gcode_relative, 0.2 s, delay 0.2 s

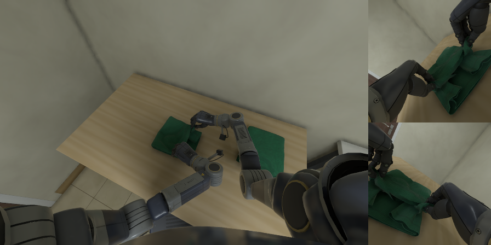R 532 -109 854, 17 49 -85, 41 75 51, 0, tips 15 39 124, 21 51 126, 3 49 125, -13 47 121, -28 49 109. L 391 -18 855, 33 37 -87, -73 -49 -48, 0, tips 17 -38 124, 22 -54 127, 9 -53 127, -13 -47 121, -28 -49 109. Base. Camera 103 -10 1548, 55 -6 -83, -11 -99 0

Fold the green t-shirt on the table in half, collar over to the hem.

T1 G91 G1 X-0.4 Y-0.7 Z-1.0 A0.2 B0.0 C0.0 S0.0
T2 G91 G1 X-0.3 Y-0.6 Z-0.9 A0.0 B0.0 C0.0 S0.0
